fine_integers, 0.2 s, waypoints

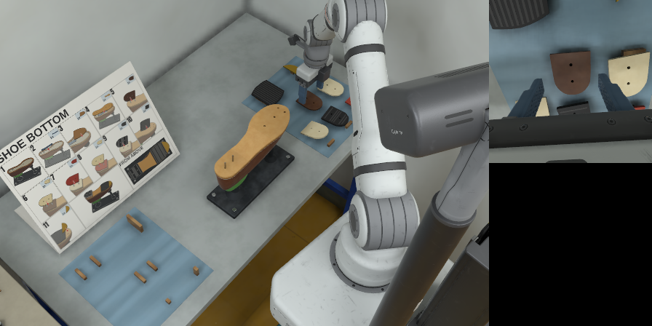R 554 -354 54, -1 0 -100, 10 -100 0, 73. Base. Camera -173 576 1272, 44 -40 -80, -67 -74 1
55354,-35370,5393,-31363,-1514,173,7283,0,0,0

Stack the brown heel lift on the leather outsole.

55363,-35365,5065,-31425,-1516,80,7283,-4,0,0
